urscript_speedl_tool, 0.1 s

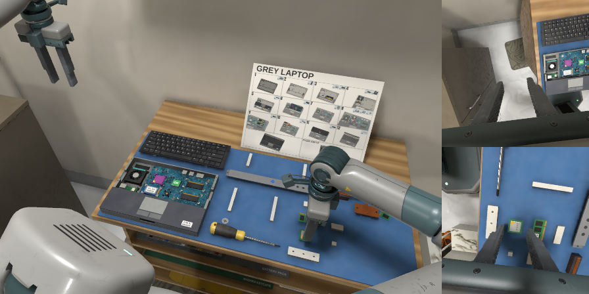R 239 816 481, 0 100 -1, 27 0 96, 48. L -449 542 797, 0 100 0, 96 0 -27, 50. Base. Camera 1696, 0 72 70, 100 0 0

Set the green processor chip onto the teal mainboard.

speedl(in_tool([0.000, 0.002, 0.100, 0.00, 0.00, 0.00]), a=5) # right
rq_move(160) # right
speedl(in_tool([0.000, 0.000, 0.000, 0.00, 0.00, 0.00]), a=5) # left
rq_move(156) # left
set_base([0.000, 0.000, 0.00])
